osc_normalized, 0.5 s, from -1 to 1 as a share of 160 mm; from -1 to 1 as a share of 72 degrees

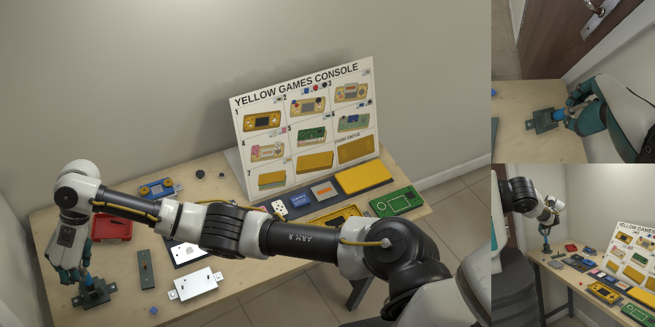R 563 -430 939, 0 0 -100, 50 87 0, 17, tips 15 30 124, 23 62 126, 6 63 125, -10 40 66, -21 39 59. Base. Camera 361 111 1993, -16 -57 -80, -97 22 4

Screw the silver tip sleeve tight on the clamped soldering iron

[0.000, 0.000, 0.000, 0.000, 0.000, 0.000, 1.00, 0.006, 0.083, -0.018, -0.003, -0.044, -0.007, 0.001, -0.048, -0.014, 0.000, 0.000, -0.016, 0.003, 0.000, -0.015, 0.000, 0.000, 0.000]
